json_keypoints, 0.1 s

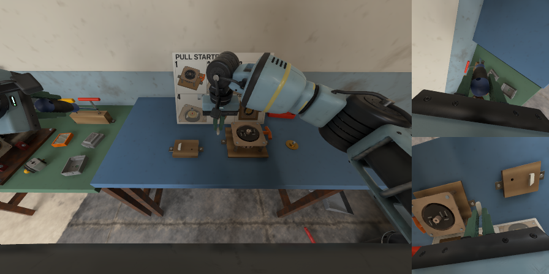R 562 -46 107, 1 -1 -100, 1 100 -1, 9. L 488 382 256, 75 11 -65, -64 -12 -76, 33. Base. Head 0 50. Camera 203 0 473, 64 0 -76, 0 -100 0
{"right": {"points": [561.4, -45.7, 226.5, 562.3, -60.7, 106.6, 562.5, -31.9, 106.5]}, "left": {"points": [397.6, 368.5, 334.1, 471.2, 378.9, 236.2, 504.9, 385.2, 276.6]}, "base": [0.0, 0.0, 0.000], "head": [-0.001, 0.871]}

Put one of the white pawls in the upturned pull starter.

{"right": {"points": [572.2, -100.5, 238.8, 572.8, -111.6, 118.9, 572.9, -91.6, 118.7]}, "left": {"points": [397.4, 368.5, 334.3, 474.0, 379.5, 239.9, 501.9, 384.7, 273.4]}, "base": [0.0, -0.1, 0.000]}
